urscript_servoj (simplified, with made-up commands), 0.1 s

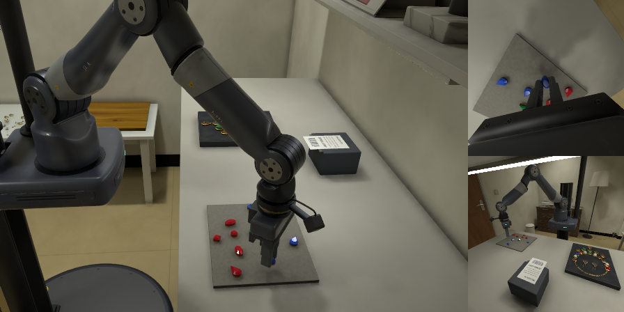R joints 37 56 69 0 55 -2, 498 -326 866, 1 0 -100, -57 -82 0, 15. Torso joints 526. Base. Camera 335 -870 1428, 13 85 -51, 99 -12 4
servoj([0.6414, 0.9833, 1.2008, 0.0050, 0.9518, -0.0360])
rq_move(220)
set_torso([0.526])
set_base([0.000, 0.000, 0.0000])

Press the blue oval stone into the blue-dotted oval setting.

servoj([0.6178, 0.9244, 1.2447, 0.0046, 0.9678, -0.0296])
rq_move(255)
